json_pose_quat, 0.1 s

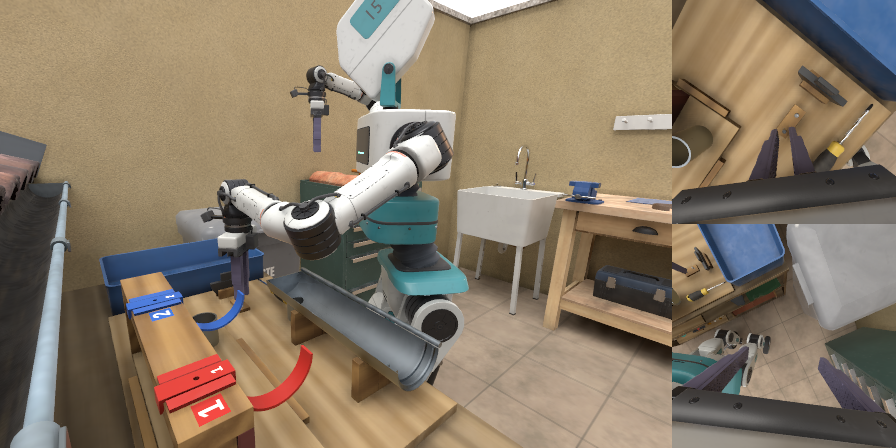R 261 -355 422, 0 0 -100, 0 -100 0, 128. L 469 139 66, 0 0 -100, -21 -98 0, 19. Base. Camera 302 930 438, -9 -97 -24, -100 9 1
{"right": {"position": [0.261, -0.355, 0.422], "rotation": [0.000, -1.000, 0.000, 0.000], "gripper": 0.128}, "left": {"position": [0.469, 0.139, 0.066], "rotation": [0.001, -0.995, 0.105, -0.002], "gripper": 0.019}, "base": [0.000, 0.000, 0.000]}

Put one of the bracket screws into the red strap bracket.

{"left": {"position": [0.469, 0.139, 0.061]}}
